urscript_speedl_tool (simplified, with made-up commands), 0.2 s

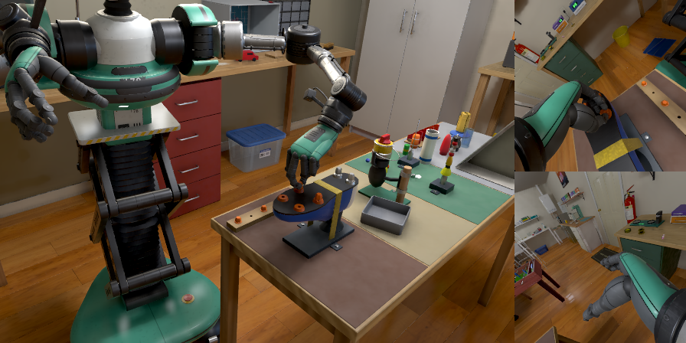R -254 205 557, 81 54 -25, -26 -6 -96, 96, tips 15 -12 123, 21 106 124, 4 106 125, -13 107 122, -28 104 102. L 122 443 808, 0 100 0, 80 0 61, 5, tips 17 -37 124, 24 -56 125, 6 -58 125, -11 -43 56, -22 -42 51. Base. Camera 614, 2 46 89, 100 -5 0

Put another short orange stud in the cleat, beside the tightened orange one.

right: speedl(in_tool([0.000, 0.000, 0.000, 0.00, 0.00, 0.00]), a=5)
right: rq_move(0)
right: set_thumb([0.000, 0.000, 0.000])
right: set_index([0.000, 0.000, 0.000])
right: set_middle([0.000, 0.000, 0.000])
right: set_ring([0.000, 0.000, 0.000])
right: set_little([0.000, 0.000, 0.000])
left: speedl(in_tool([-0.006, 0.003, -0.004, 0.01, 0.00, 1.96]), a=5)
left: rq_move(255)
left: set_thumb([0.000, 0.000, 0.000])
left: set_index([0.000, 0.000, 0.000])
left: set_middle([0.000, 0.000, 0.000])
left: set_ring([0.000, 0.000, 0.000])
left: set_little([0.000, 0.000, 0.000])
set_base([0.000, 0.000, 0.00])
